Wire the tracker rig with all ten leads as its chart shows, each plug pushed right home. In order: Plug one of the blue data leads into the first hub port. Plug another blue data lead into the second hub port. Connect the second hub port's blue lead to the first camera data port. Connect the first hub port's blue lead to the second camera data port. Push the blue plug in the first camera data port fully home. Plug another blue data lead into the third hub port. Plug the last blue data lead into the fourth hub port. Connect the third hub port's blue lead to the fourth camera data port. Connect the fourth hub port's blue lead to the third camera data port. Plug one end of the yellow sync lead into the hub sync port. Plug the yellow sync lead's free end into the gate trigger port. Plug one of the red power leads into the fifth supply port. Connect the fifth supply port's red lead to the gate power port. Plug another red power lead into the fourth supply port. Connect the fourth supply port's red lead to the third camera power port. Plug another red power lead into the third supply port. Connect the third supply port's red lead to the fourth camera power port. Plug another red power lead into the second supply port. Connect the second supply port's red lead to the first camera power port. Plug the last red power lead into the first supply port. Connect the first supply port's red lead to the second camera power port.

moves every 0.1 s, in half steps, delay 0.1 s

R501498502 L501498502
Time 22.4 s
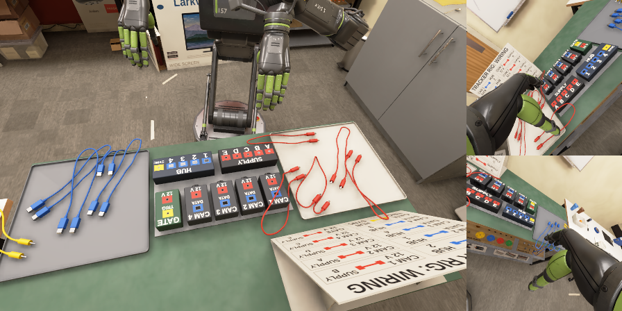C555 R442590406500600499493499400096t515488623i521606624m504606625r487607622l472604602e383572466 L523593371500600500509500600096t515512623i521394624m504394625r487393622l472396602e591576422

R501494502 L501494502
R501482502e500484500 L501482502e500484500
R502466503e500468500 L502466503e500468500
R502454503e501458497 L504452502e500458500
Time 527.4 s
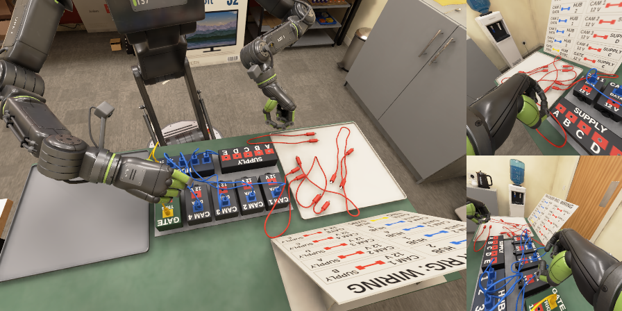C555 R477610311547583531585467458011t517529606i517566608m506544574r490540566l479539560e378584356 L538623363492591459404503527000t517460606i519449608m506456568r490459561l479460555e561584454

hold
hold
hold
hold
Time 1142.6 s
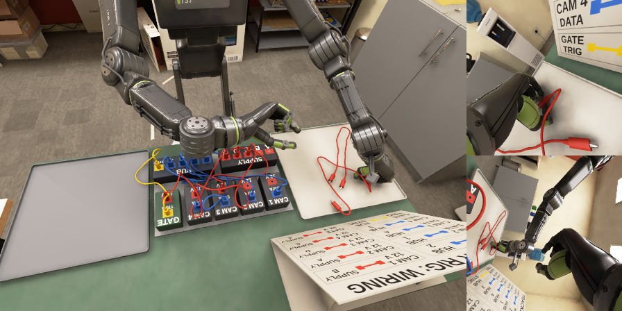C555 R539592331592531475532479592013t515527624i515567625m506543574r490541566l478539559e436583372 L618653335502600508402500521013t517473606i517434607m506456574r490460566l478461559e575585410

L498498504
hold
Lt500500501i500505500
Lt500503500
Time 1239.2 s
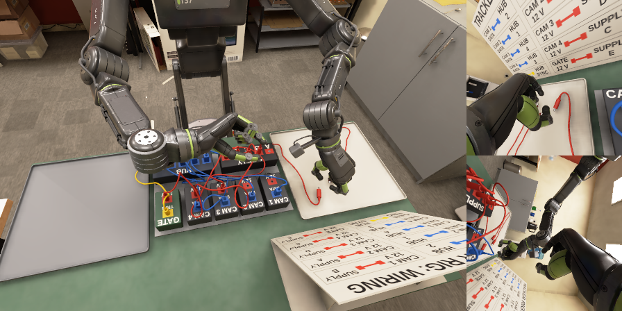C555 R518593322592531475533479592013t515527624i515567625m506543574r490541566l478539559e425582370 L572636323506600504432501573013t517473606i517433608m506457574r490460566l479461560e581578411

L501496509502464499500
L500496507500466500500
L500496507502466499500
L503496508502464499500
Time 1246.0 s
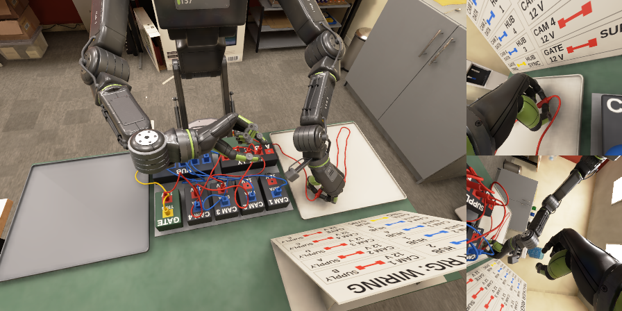C555 R519593322592531475533479592013t515527624i515567625m506543574r490541566l478539559e425582370 L573651321507600506427501568003t518468606i519445608m506455563r490457556l478458551e572584407

L499498503499536503500
L500496500500536500500
L499496498500536500500
L500496500500536500500
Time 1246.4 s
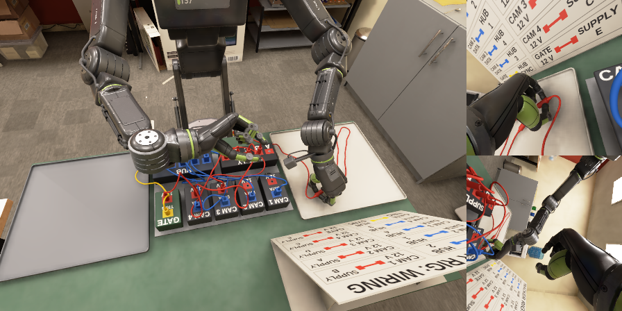C555 R519593322592531475533479592013t515527624i515567625m506543574r490541566l478539559e425582370 L573651320508600504448500585003t518468606i519445608m506455563r490457556l478458551e578584412

L498496501500536500500e517488508
L500496500498536501500
L500496500498536501500
R497498502 L499500503501536502500
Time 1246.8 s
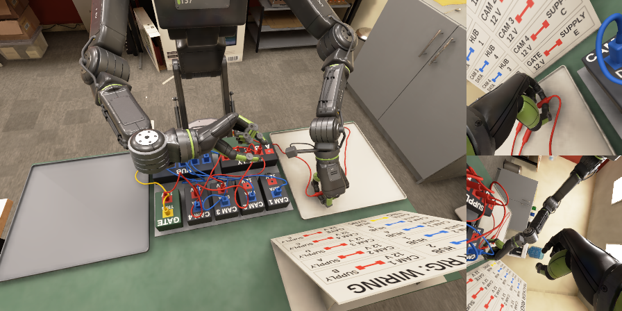C555 R519592322592531475533479592013t515527624i515567625m506543574r490541566l478539559e425582370 L573651320509600502473501596003t518468606i519445608m506455563r490457556l478458551e582582414

L498498501501536502500
L500496500500536500500
L501496502500536500500
L498496501500538500500
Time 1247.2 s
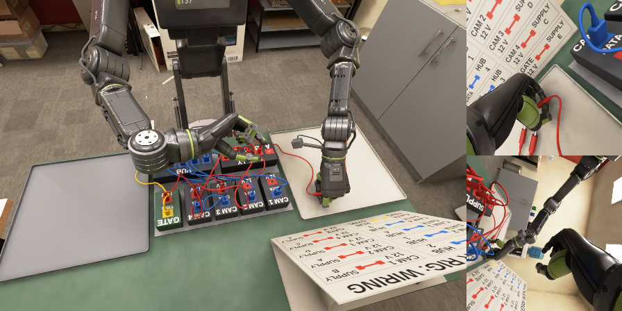C555 R519593321592531475533479592013t515527624i515567625m506543574r490541566l478539559e425582370 L573651320509600500501500600003t518468606i519445608m506455563r490457556l478458551e585580416

L498496501500538500500
L498496501500536500500
L498496501500536500500
L497498502500538500500
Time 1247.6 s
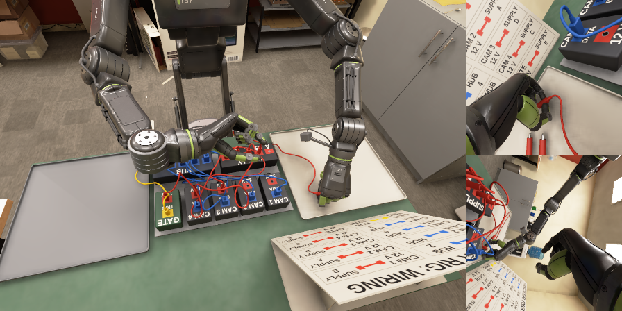C555 R519593321592531475533479592013t515527624i515567625m506543574r490541566l478539559e425582370 L574651319508600498528500596003t518468606i519445608m506455563r490457556l478458551e585579415

L498498501500536500500
L498498501500534500500
L497500502500526500500
L498504504499516498500
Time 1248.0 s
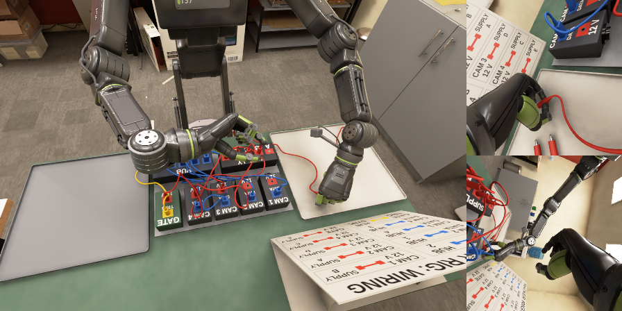C555 R519593321592531475533479592013t515527624i515567625m506543574r490541566l478539559e425582370 L574651319507600495554500584003t518468606i519445608m506455563r490457556l478458551e580581411

L499504503499508498500
L498504504t499499499i501506497
L497500502
hold
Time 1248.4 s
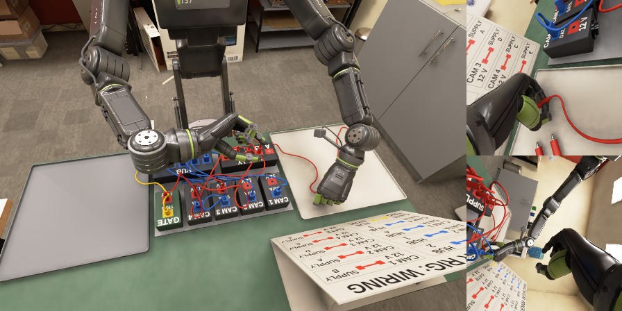C555 R519593321592531475533479592013t515527624i515567625m506543574r490541566l478539559e425582370 L574653319507600494559500581003t517468607i519445608m506455563r490457556l478458551e578581411

hold
Lt500499499i501503498
L498496504t500499500i500500501
Lt500502500i500498500
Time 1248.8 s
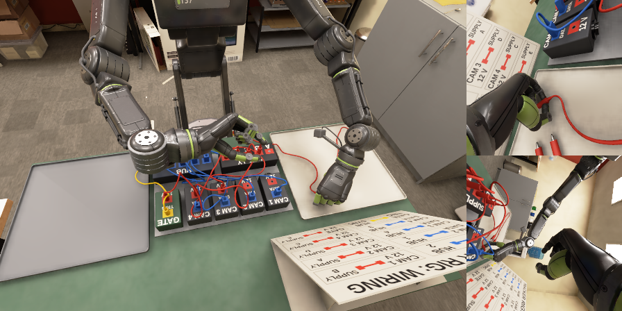C555 R519593321592531475533479592013t515527624i515567625m506543574r490541566l478539559e425582370 L574653319507600494559500581003t517469607i519446608m506455563r490457556l478458551e578581411

Lt500505501i499496500
hold
Lt500502500
hold
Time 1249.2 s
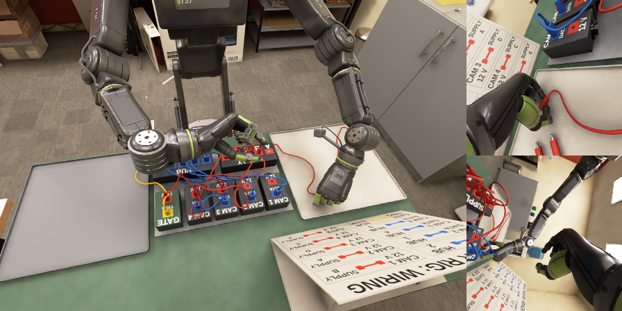C555 R519593321592531475533479592013t515527624i515567625m506543574r490541566l478539559e425582370 L574653319507600495559500581010t517473608i518442608m506455563r490457556l478458551e579581411

Lt500500499i500499500
hold
L497496502
hold
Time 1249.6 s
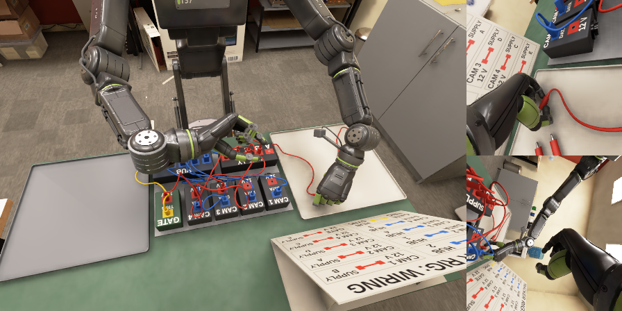C555 R519593321592531475533479592013t515527624i515567625m506543574r490541566l478539559e425582370 L574653319507600495559500581010t517473607i518441608m506455563r490457556l478458551e579581411

hold
hold
hold
L499494503499500498500
L499494503492500486500
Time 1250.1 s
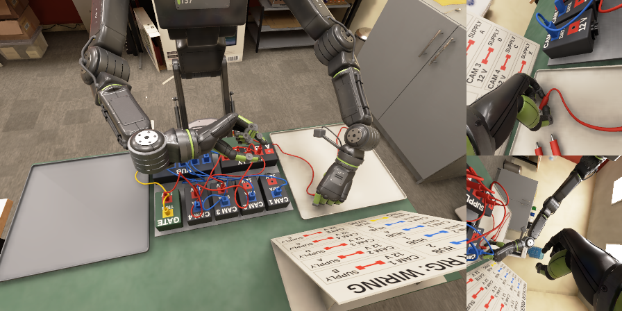C555 R519593321592531475533479592013t515527624i515567625m506543574r490541566l478539559e425582370 L574653319507600495559500581010t517473607i518441608m506455563r490457556l478458551e579581411

L499494503483500476500e531492523
L496496505478500471500
L496496505478500471500
L495498503479500470500i500501500
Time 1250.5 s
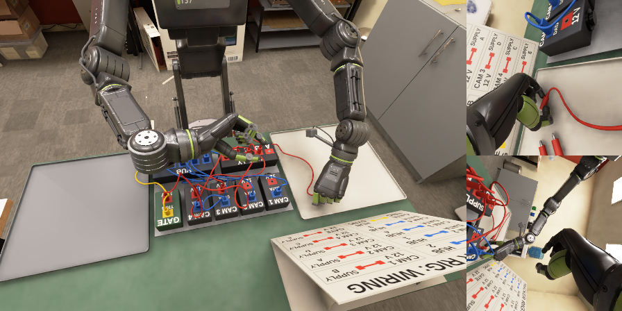C555 R519593321592531475533479592013t515527624i515567625m506543574r490541566l478539559e425582370 L574652319522596484559500581010t517473607i518441608m506455563r490457556l478458551e585580416

L497498502478500469500
L495498503477502470500
L495496503478502471500
L497496502479500470500
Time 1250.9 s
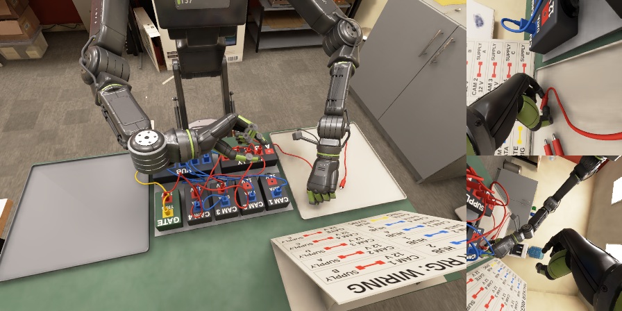C555 R519593321592531475533479592013t515527624i515567625m506543574r490541566l478539559e425582370 L574652318544583467559500580010t517473607i518441608m506455563r490457556l478458551e587584422

L498498501478500469500
L499498503476500468500
L499496503478500471500
L497498502487500482500i501500499
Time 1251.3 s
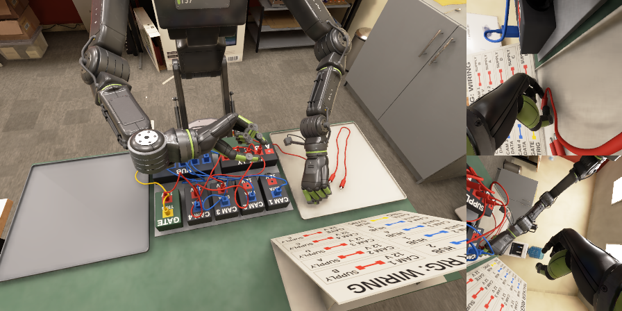C555 R519593321592531475533479592013t515527624i515567625m506543574r490541566l478539559e425582370 L575651318559568457559500581010t517473607i518441608m506455563r490457556l478458551e584591426

L498500501
hold
L498498501499500498500
hold
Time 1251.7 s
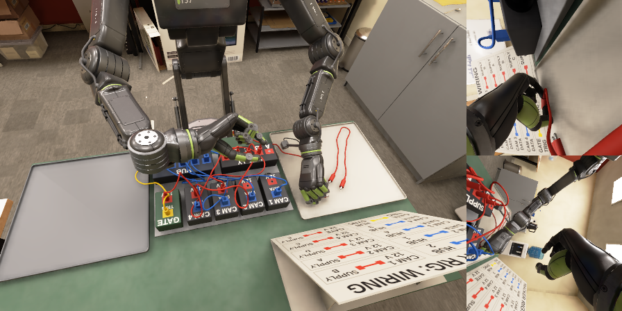C555 R519593321592531475533479592013t515527624i515567625m506543574r490541566l478539559e425582370 L575651318564561453559500581010t517473607i519441607m506455563r490457556l478458551e582595428

Li499501500
hold
hold
hold
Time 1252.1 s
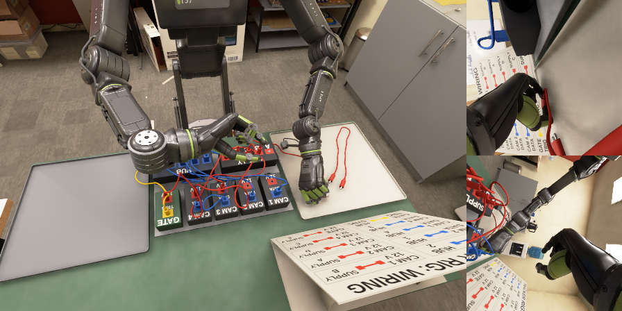C555 R519593321592531475533479592013t515527624i515567625m506543574r490541566l478539559e425582370 L575651318565560453559500581010t517473607i518441608m506455563r490457556l478458551e582595428

Li500500501
hold
L498492501
hold
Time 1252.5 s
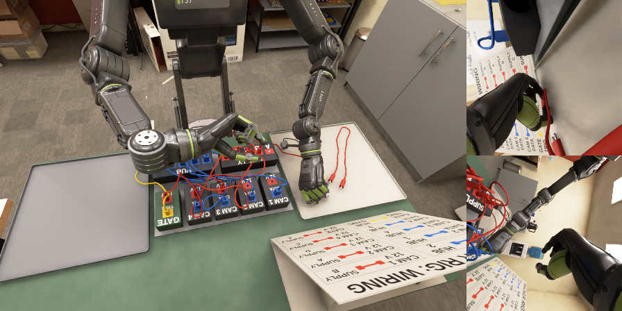C555 R519593321592531475533479592013t515527624i515567625m506543574r490541566l478539559e425582370 L575651318565560453559500581010t517473607i518441608m506455563r490457556l478458551e582595428

L501494502
Li500500499
L498496501
hold
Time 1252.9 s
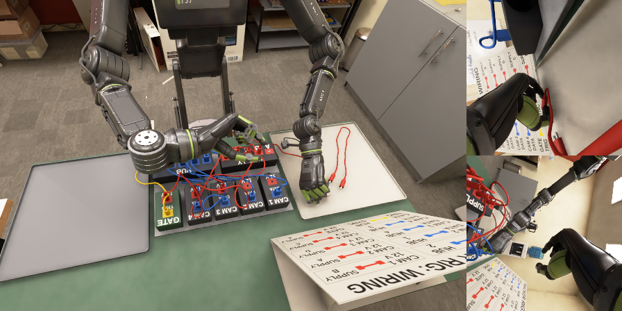C555 R519593321592531475533479592013t515527624i515567625m506543574r490541566l478539559e425582370 L575650318565560453559500581010t517473607i518441609m506455563r490457556l478458551e582595428

Lt500495500i500505500m500501512r500503510l501502508
hold
Lt500497500i500501500
Lt500499498i500501498m500500502
